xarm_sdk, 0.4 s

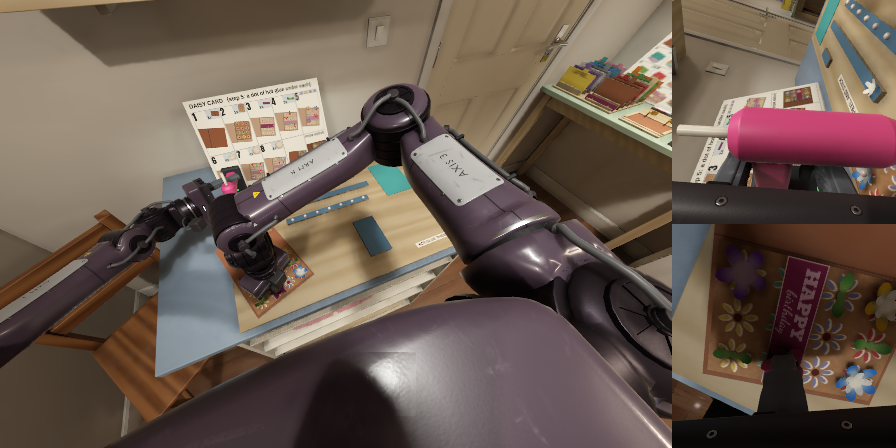R 366 40 30, 0 0 -100, 59 -80 0, 0. L 640 55 143, 39 -91 -11, -21 3 -98, 48. Base. Head -23 55. Camera 121 -27 601, 53 -22 -82, -38 -92 0
right.set_servo_cartesian([366.0, 40.4, 30.2, -179.8, 0.0, 36.5])
right.set_gripper_position(0)
left.set_servo_cartesian([640.3, 55.0, 143.2, -96.4, -10.3, -155.7])
left.set_gripper_position(368)
base.move(0.0, 0.0, 0.0)
head.move(-22.6, 55.0)

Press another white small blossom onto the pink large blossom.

right.set_servo_cartesian([380.7, 34.4, 45.6, -179.8, 0.2, 38.9])
right.set_gripper_position(270)
left.set_servo_cartesian([641.4, 55.4, 143.1, -96.4, -10.2, -155.7])
left.set_gripper_position(363)
base.move(0.1, -0.1, 0.0)
